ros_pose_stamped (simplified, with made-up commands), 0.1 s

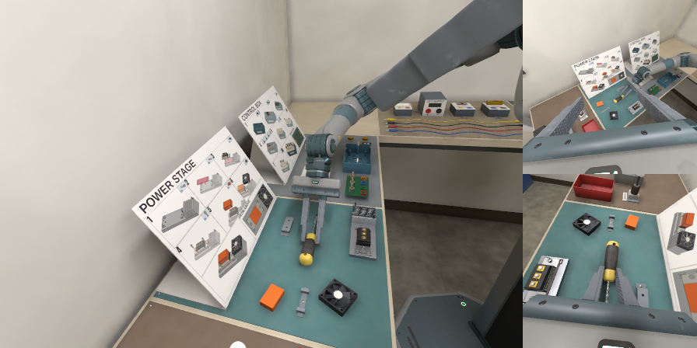R 594 -47 19, 21 61 -76, 94 -33 0, 27. L 532 226 502, 43 -61 -67, -74 -66 12, 126. Camera 679 486 556, 5 -86 -51, -99 1 -10
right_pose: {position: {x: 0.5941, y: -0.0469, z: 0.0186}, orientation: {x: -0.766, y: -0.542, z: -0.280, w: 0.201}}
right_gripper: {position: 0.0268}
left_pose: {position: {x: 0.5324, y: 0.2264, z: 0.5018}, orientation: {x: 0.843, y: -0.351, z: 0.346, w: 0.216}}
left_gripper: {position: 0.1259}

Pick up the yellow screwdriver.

right_pose: {position: {x: 0.5929, y: -0.0454, z: 0.0476}, orientation: {x: -0.765, y: -0.542, z: -0.283, w: 0.201}}
right_gripper: {position: 0.0158}
left_pose: {position: {x: 0.5356, y: 0.1898, z: 0.4680}, orientation: {x: 0.875, y: -0.279, z: 0.287, w: 0.273}}
left_gripper: {position: 0.1030}
